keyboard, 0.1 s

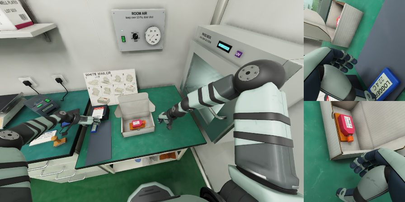R 79 579 352, 13 99 -11, -72 17 67, 44, tips 13 11 104, 17 68 105, 3 68 105, -11 69 102. L -416 634 380, -4 96 27, -98 1 -18, 63, tips 13 -2 104, 18 -77 105, 3 -77 105, -10 -77 102. Base. Camera 1492, 0 72 70, 100 0 0

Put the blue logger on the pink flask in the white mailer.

L> a4 f4 w2
